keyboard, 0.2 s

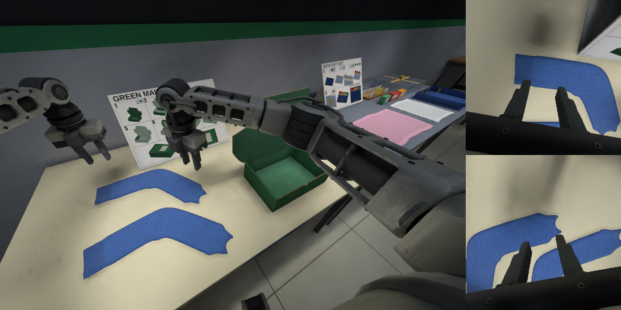R -127 339 344, 0 100 0, 85 0 -53, 37. L -433 339 367, 0 100 0, 92 0 40, 38. Base. Camera 1279, 0 66 75, 100 0 0

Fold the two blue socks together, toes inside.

R> a5 f22 s4 q1 L> a5 f22 s9 q1
